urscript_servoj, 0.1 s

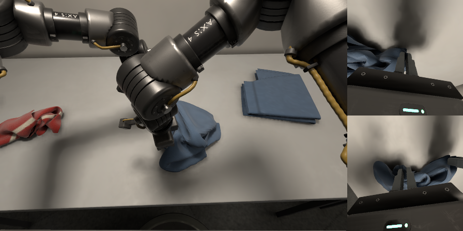R joints 116 -14 -112 116 -65 1 -69, 399 33 72, 25 -3 -97, 93 28 23, 10. L joints 104 15 -111 94 -57 13 92, 549 58 68, 2 -24 -97, 99 17 -2, 6. Torso joints 644. Base. Head 0 52. Camera 125 0 533, 62 0 -79, 0 -100 0
servoj([2.0217, -0.2404, -1.9510, 2.0224, -1.1264, 0.0121, -1.2010]) # right
rq_move(232) # right
servoj([1.8182, 0.2591, -1.9458, 1.6381, -0.9980, 0.2356, 1.5987]) # left
rq_move(241) # left
set_torso([0.644])
set_base([0.000, 0.000, 0.0000])
set_head([0.0023, 0.9051])

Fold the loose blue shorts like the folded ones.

servoj([2.0798, -0.1463, -1.8989, 2.0761, -1.1023, 0.0713, -1.3659]) # right
rq_move(243) # right
servoj([1.8849, 0.2674, -1.9221, 1.6344, -1.0680, 0.3037, 1.6696]) # left
rq_move(243) # left
set_base([0.000, 0.000, -0.0001])
